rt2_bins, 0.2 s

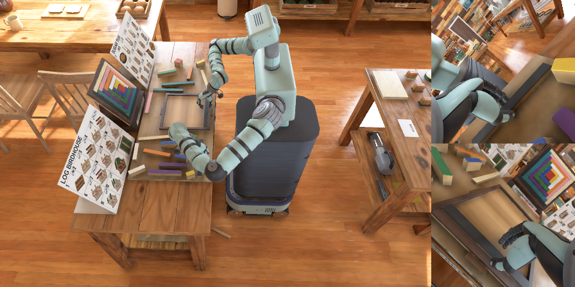R 355 -92 850, -12 3 -99, 99 2 -12, 31, tips 12 17 104, 17 61 106, 3 60 106. L 366 227 827, 0 0 -100, 100 0 0, 16, tips 13 -25 105, 18 -53 106, 3 -53 106. Base. Camera 257 1056 2048, 2 -60 -80, -100 -3 -1

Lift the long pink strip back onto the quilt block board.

0 142 108 147 128 126 133 145 128 130 127 129 127 128 128 128 127 128 128 128 128 128 128 255 129 122 125 127 131 127 128 130 127 128 128 128
